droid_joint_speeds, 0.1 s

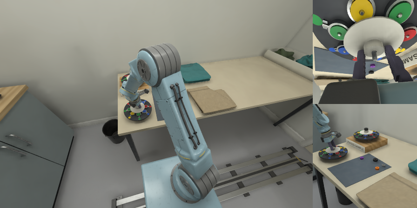R joints -22 32 5 110 -40 44 -92, 523 170 68, 17 -20 -97, 77 64 0, 35. Torso joints 452. Camera 17 167 638, 65 -15 -74, -23 -97 0

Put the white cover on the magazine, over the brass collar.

[0.01, -0.03, 0.01, 0.00, 0.00, 0.03, -0.03, 0.34, 0.000]
